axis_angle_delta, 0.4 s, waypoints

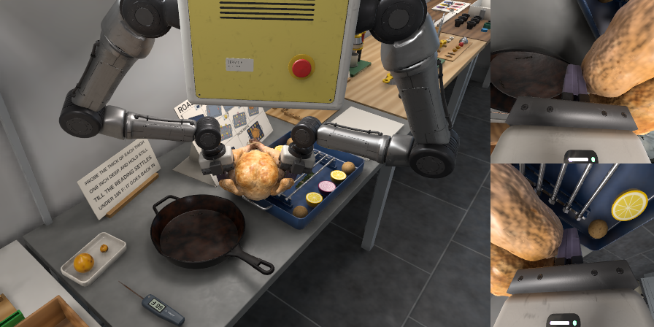R 187 -73 116, -3 22 -97, 8 -97 -23, 0. L 166 126 116, 2 -22 -98, 11 -97 22, 0. Base. Camera -765 -27 875, 80 7 -60, 9 -100 0

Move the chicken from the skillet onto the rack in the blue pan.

right position: 2.4 -3.0 0.4; rotation: 0.07 -0.05 -1.00 13.7
left position: 7.2 -5.3 0.3; rotation: -0.08 0.00 -1.00 15.2
base: 0.0 0.0 0.0
